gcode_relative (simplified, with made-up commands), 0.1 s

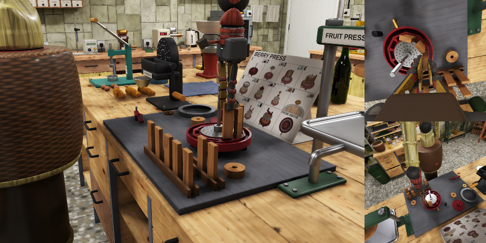R 507 -380 997, 0 0 -100, -31 -95 0, 11. Base. Camera -99 -1048 1234, 53 79 -31, 83 -56 0

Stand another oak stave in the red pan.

G91 G1 X-0.1 Y0.0 Z-1.7 A0.0 B0.0 C0.0 S0.1
